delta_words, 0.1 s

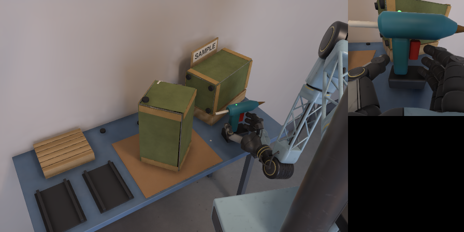R 299 897 992, -35 9 93, 94 0 35, 75, tips 0 -51 176, 30 48 178, 0 48 178, -30 43 179. Base. Camera 986, 2 65 76, 100 -3 0

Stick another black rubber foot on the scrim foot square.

R right 13 up 3 near 35 tipaway 0 close 3t500501500i500500500m500499500r500504499 B500500500
